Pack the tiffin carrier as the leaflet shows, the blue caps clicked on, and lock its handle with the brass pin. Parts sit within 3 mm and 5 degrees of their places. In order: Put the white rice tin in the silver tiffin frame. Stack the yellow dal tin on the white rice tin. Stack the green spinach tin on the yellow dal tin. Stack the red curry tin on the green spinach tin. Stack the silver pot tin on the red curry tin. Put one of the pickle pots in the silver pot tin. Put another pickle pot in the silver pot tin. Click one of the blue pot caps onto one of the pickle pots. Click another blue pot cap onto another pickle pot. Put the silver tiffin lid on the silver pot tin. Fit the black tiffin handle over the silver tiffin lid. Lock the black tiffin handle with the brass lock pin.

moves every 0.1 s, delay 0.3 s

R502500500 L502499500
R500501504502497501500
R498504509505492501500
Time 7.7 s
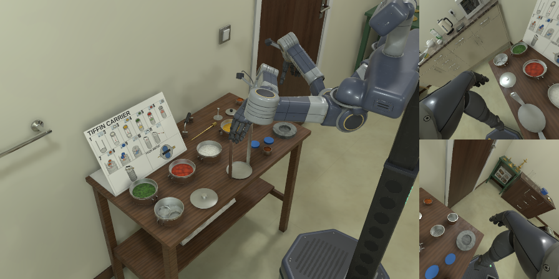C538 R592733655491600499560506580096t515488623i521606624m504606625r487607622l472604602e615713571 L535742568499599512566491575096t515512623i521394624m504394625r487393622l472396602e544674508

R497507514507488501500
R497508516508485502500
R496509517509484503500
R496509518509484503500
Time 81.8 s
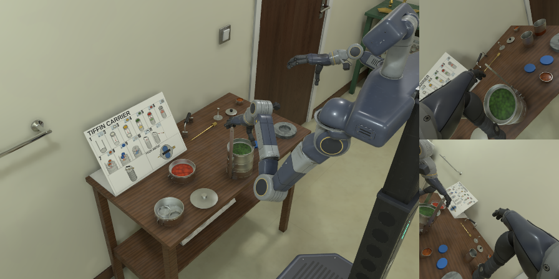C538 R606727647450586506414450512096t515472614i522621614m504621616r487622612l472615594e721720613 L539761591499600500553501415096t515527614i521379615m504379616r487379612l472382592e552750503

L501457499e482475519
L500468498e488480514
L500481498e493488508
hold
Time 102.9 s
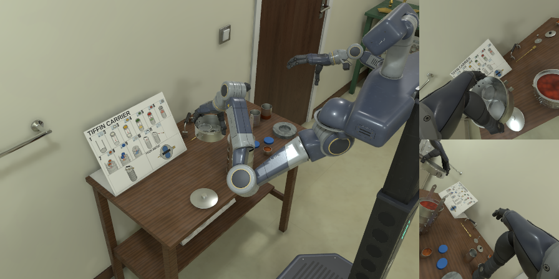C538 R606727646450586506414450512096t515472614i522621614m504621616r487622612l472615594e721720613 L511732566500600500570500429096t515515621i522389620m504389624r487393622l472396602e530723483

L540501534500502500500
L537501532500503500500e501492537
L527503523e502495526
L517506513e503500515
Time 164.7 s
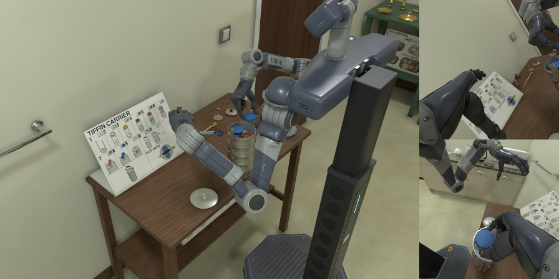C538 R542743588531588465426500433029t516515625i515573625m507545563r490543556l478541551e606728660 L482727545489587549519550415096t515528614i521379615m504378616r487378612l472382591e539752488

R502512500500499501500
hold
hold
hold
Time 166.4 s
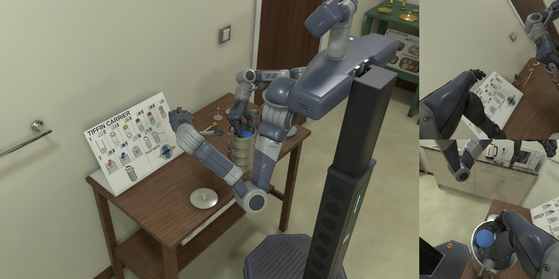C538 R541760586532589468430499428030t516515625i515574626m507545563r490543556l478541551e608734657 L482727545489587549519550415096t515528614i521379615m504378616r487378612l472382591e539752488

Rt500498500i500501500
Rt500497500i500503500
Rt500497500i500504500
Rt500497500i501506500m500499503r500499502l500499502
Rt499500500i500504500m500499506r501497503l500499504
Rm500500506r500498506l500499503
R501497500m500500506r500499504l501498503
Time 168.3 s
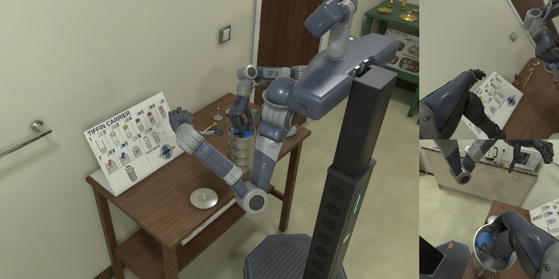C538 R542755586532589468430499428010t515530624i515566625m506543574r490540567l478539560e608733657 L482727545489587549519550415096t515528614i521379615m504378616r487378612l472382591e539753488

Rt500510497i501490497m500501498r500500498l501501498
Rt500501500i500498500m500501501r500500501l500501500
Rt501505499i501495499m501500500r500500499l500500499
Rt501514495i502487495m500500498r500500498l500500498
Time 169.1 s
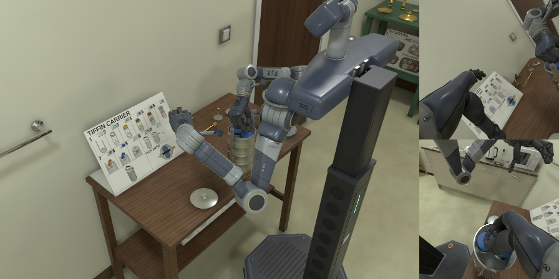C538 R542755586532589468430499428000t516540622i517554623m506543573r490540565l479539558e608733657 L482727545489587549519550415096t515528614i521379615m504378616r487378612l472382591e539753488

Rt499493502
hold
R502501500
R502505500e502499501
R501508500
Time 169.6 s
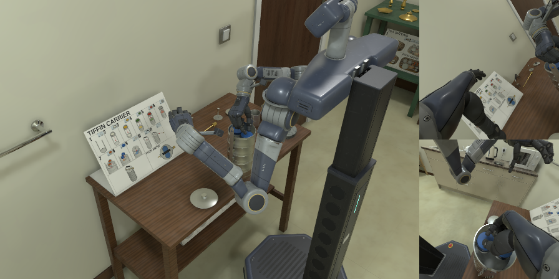C538 R542755586532589468430499428003t515534624i516560626m506544574r490540566l479539559e608733657 L482727545489587549519550415096t515528614i521379615m504378616r487378612l472382591e539753488

R501509500
R501511500
R501514500
R502515499t497500500i499501500
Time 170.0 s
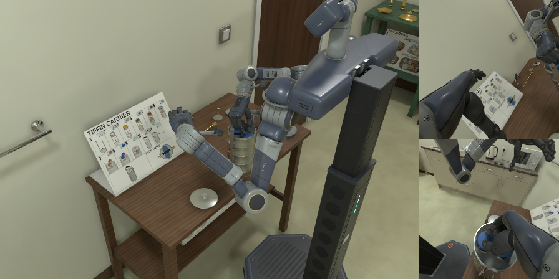C538 R542757586532589468430499429004t516533624i516560626m506544574r490540566l479539559e608733657 L482727545489587549519550415096t515528614i521379615m504378616r487378612l472382591e539752488

R502515499
Rt495501500
Ri498502500
Rt494501500
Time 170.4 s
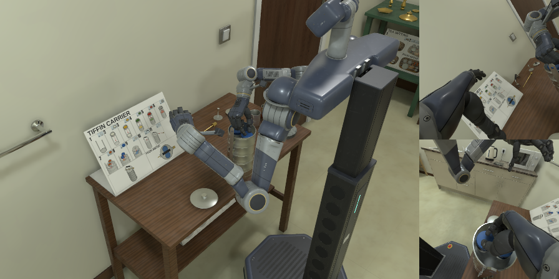C538 R542757587531589467430498428004t518532624i517560625m506544574r490540566l479539559e608733657 L482727545489587549519550415096t515528614i521379615m504378616r487378612l472382591e539752488

R503512499t495501500i499501500
R502507499t497505499i500496499m500500499r500500499l500500499
R502502500t497503499i500498499
R502498500500500500500t497497500i500504501
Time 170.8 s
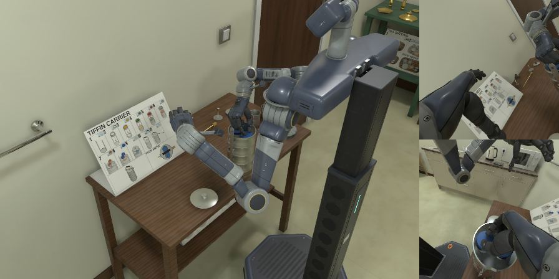C538 R542757586532589467430498428004t518532624i516560625m506544574r490540566l479539559e608733657 L482727545489587549519550415096t515528614i521379615m504378616r487378612l472382591e539752488

R502495499t497492500i499510501l500500501
Rt498481501i499519501m500500501r500500501
Rt499480500i499520500
hold
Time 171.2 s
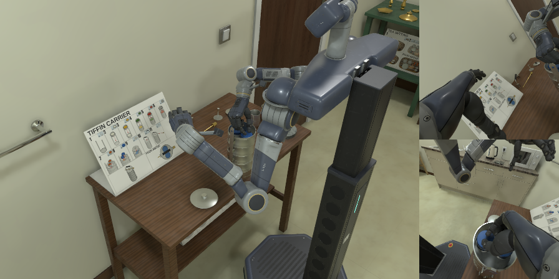C538 R542757587532589468430499428005t516532624i516561625m506544574r490540565l479539559e608733657 L482727545489587549519550415096t515528614i521379615m504378616r487378612l472382591e539752488

hold
hold
hold
hold
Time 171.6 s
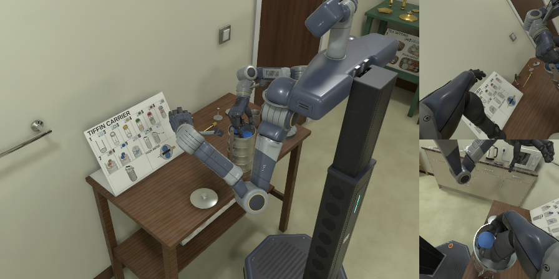C538 R542756586532589468430499428036t515512624i515582625m506544575r490540566l478539560e608733657 L482727545489587549519550415096t515528614i521379615m504378616r487378612l472382591e539752488

R502502500
R502505500
R501508500
R501508500
R501506500
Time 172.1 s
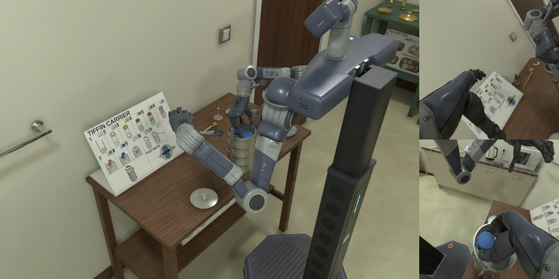C538 R542757586532589468430499428038t514510624i515583625m506544575r490540566l478539560e608734657 L482727545489587549519550415096t515528614i521379615m504378616r487378612l472382591e539752488

hold
hold
R502500500t500505500i500496500
Rt500506500i500495500
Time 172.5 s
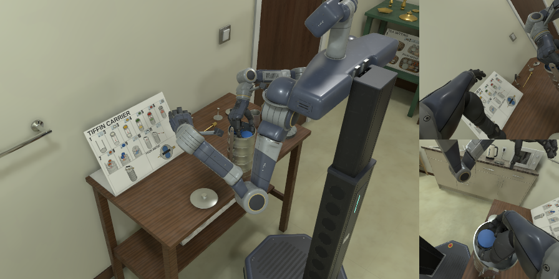C538 R542760586532589468430499428038t514510624i515583625m506544575r490540566l478539560e609735656 L482727545489587549519550415096t515528614i521379615m504378616r487378612l472382591e539752488

Ri500495500
Rt500504500i500495500
Ri500495500
Rt500499500i500499500
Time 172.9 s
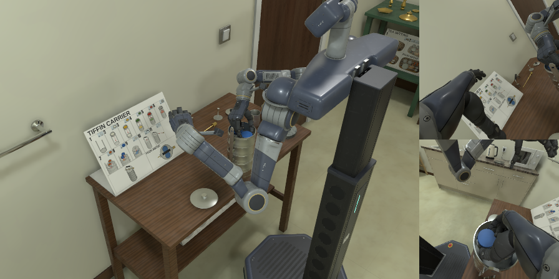C538 R542760586532589468430499428031t514515624i515579625m506544575r490540566l478539560e609735656 L482727545489587549519550415096t515528614i521379615m504378616r487378612l472382591e539752488

Rt501504500i501496500m500500499r500500499l501500499
Rt501509499i501492499m500500497r500500497l501500497
R502499500t501512498i501489498
R502494500m500500497r500500497l501500497
R501489500t501512498i501488498m500500497r500500497
R501487500m500500497r500500497l500500498e496492505
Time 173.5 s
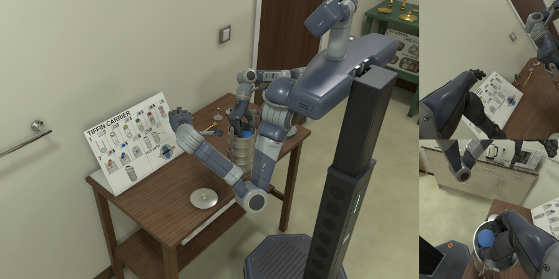C538 R542760586532589468430499428028t515517624i515576625m506544573r490540564l479539558e609735656 L482727545489587549519550415096t515528614i521379615m504378616r487378612l472382591e539752488

R501488500m500500497r500500497l500500498
R502492500m500500497r500500497l500500498
hold
Rm500500497r500501498l500501498
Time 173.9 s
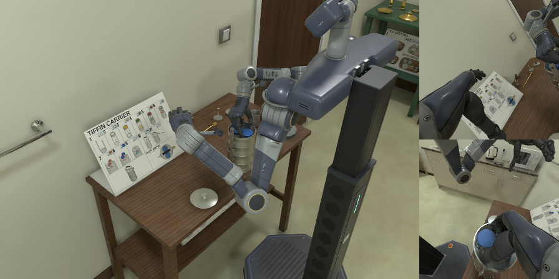C538 R542755586532589468430499428028t515517624i515576625m506544569r490540561l479539555e608732658 L482727545489587549519550415096t515528614i521379615m504378616r487378612l472382591e539752488

hold
R501500500t501513498i502487498m500501498
R501505500t501522496i503478495r499502499l500501499
R501511500t502529493i504472492
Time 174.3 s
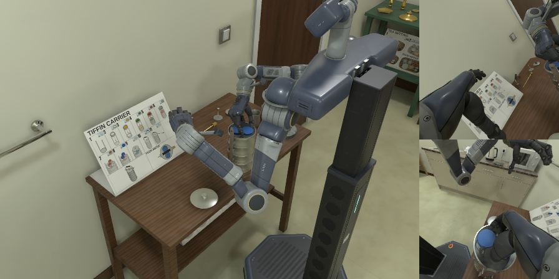C538 R542754586532589468430499428028t515517624i515576625m506544565r491540558l479540552e608732658 L482727545489587549519550415096t515528614i521379615m504378616r487378612l472382591e539752488

R502513501i503472492m500500499
R502510501t502525494i502475494r500501499
R501506500t501511498i501490498
Rt500499500i501501500m500500501r500499500
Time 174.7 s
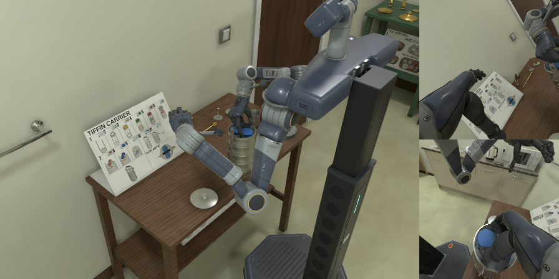C538 R542757586532589468430499428027t514518624i516575625m506545564r490542557l478541551e609734657 L482727545489587549519550415096t515528614i521379615m504378616r487378612l472382591e539752488

Rt500498500i501502500
R502499500t500497500i500503500
Rt500496500i500503500
Rt500497500
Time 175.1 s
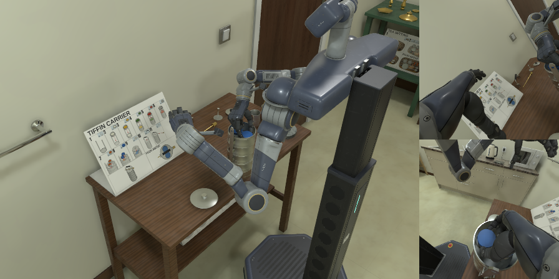C538 R542760586532589468430499428030t515516624i516577625m506545564r490542556l478541551e609735657 L482727545489587549519550415096t515528614i521379615m504378616r487378612l472382591e539752488

Ri500502500m500499504r500500502l500499503
Rm500500506r500499506
R501494500i499501500m500500506l501498504
R501487500m500500505r500500503l501499505
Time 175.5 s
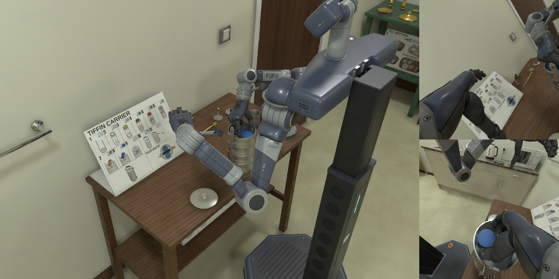C538 R542760586532589468430499428035t514513624i516580625m506545564r490541557l478541551e609735657 L482727545489587549519550415096t515528614i521379615m504378616r487378612l472382591e539752488

R502480500t501500500m500499504r500500502
R502475500r500500502e493487506
R501469500r500500502l500500502e490483507
R501464499m500500501r500500502e488482506
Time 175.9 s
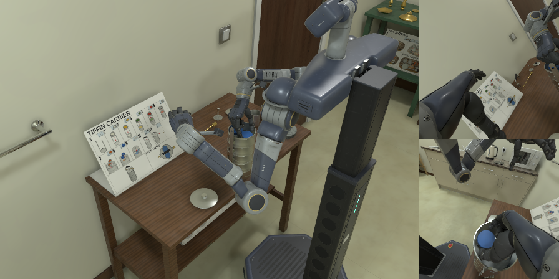C538 R542756586532589468430499428035t514512624i515581625m506544572r490541563l479539557e608733658 L482727545489587549519550415096t515528614i521379615m504378616r487378612l472382591e539752488

R502469499r500500502e490484505
R502479500
R501489500
R501496500
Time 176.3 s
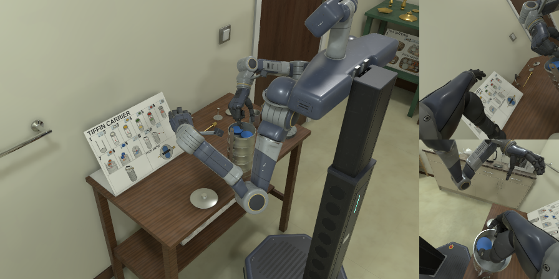C538 R542742586532589468430499428035t515512624i515581625m506543574r490540565l479539560e603725661 L482727545489587549519550415096t515528614i521379615m504378616r487378612l472382591e539752488

R502499500
hold
R501500500t500503500i500497500
R496500494500501504500t500505500i500495500 L501496494
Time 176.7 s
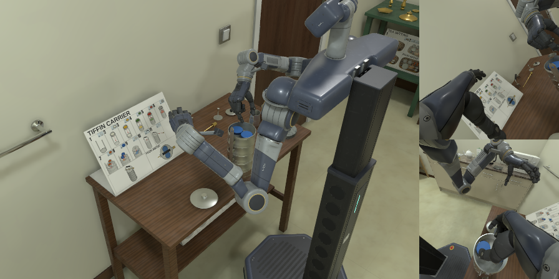C538 R542738586532589468430499428035t515512624i515581625m506543574r490540566l479539560e602724661 L482727545489587549519550415096t515528614i521379615m504378616r487378612l472382591e539752488

R490499486499502509500t500505500i500495500 L499493486
R485498478499503514500t500504500i500496500 L497488476
R480498473500504517500t500503500i501496500 L496484467
R478498470500505518500t499500500i500499500e490505491 L496481462
R477499469500506518500t500505499i500495499m500500499e488504490 L495481460
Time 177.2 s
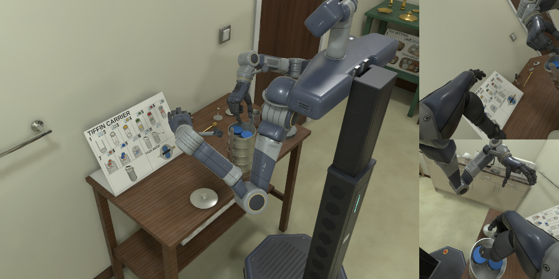C538 R537738581520592466429490430027t515517624i515576625m506543574r490540566l479539560e601726659 L481724539489587549519550415096t515528614i521379615m504378616r487378612l472382591e538750485

R476500468501507518500t500501500i499500500m500501500 L495481462
R475502467503507517500i500501500m500501500 L496482464e494479481
R475508468506508516500m500500501 L497486471e496482485
R477517469509508514500 L498490480e497487490
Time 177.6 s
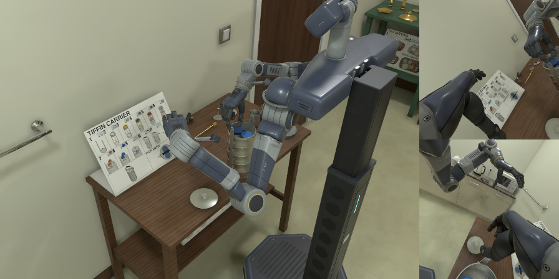C538 R525738567492594467429472436022t515521624i515572625m506543574r490540566l479539560e595728654 L478716522489586549519550416096t515528614i521379615m504378616r487378612l472382591e535743477

R482529474512508510500 L500494490
R486538480515507506500
R490544484517507504500
R491546486518507503500
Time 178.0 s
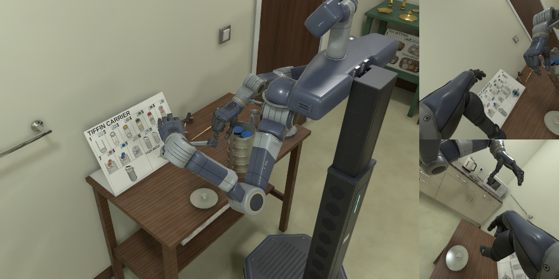C538 R513745554471594482428466440024t515520624i515574625m506544575r490540566l479539560e586730644 L476712512489587549519550416096t515528614i521379615m504378616r487378612l472382591e534737472

R491546486518507502500
R492546486518507502500e483502464
R492547486517507502500e484500462
R491547487517507502500
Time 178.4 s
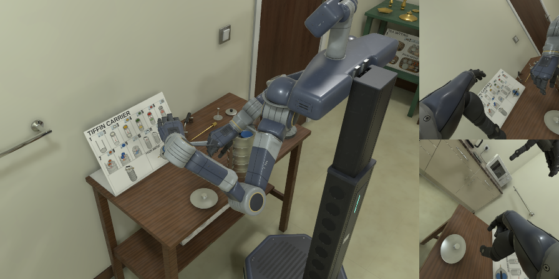C538 R508765548467594510423479440024t515520624i515574625m506544575r490540566l479539560e579733630 L477712512489587549519550415096t515528614i521379615m504378616r487378612l472382591e534737472

R492547488517507501500
R494547490516506501500
R496540494512504501500
R499529497507502500500
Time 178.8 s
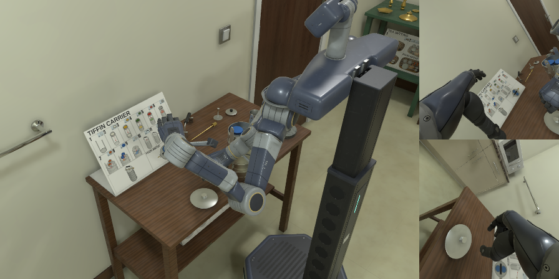C538 R504786543468587537417493444024t515520624i515574625m506544575r490540566l479539560e573734611 L476712512489587549519550415096t515528614i521379615m504378616r487378612l472382591e534737472

R501516500
hold
hold
hold
